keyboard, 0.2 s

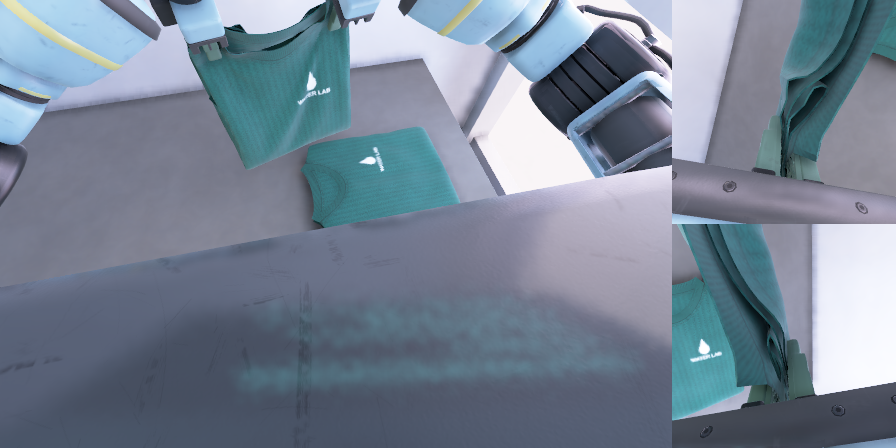R -5 284 527, -21 84 50, -34 -54 77, 9. L -192 285 450, -16 90 40, 35 43 -83, 7. Base. Head -12 63. Camera 1394, 0 89 45, 100 0 0

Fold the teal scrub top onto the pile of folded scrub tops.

R> d6 k2 q3 l1 x3 L> d10 s10 k4 q3 l1 x2
